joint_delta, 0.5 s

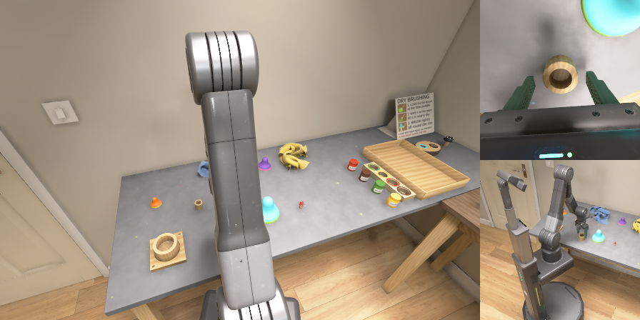R joints -19 36 119 0 25 19, 387 44 47, 0 0 -100, 0 -100 0, 77. Torso joints 461. Base. Camera -83 9 715, 78 7 -62, 9 -100 0

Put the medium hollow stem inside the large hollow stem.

R501499500500501499465 B500500500
